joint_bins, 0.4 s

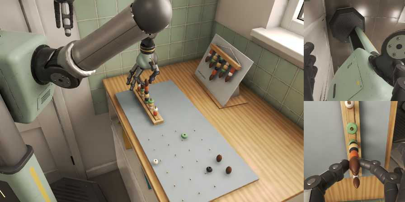R joints 15 127 -16 133 -66 29 4, 317 -447 154, -2 2 -100, -57 82 3, 13, tips 0 -16 143, 23 78 145, 0 15 145, -23 78 145. L joints 162 -12 -95 82 -65 84 -127, 227 -170 410, -22 3 -98, -82 -55 17, 126, tips 0 76 145, 23 -74 147, 0 -74 147, -23 -74 147. Torso joints 685. Camera -516 -631 728, 77 15 -63, 20 -98 1

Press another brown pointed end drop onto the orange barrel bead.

129 129 129 128 127 130 128 0 128 122 133 128 126 129 128 136 136 128 126 129 128 128 128 128 128 128 128 255 128 128 128 128 128 128 128 128 128 128 128 128 128
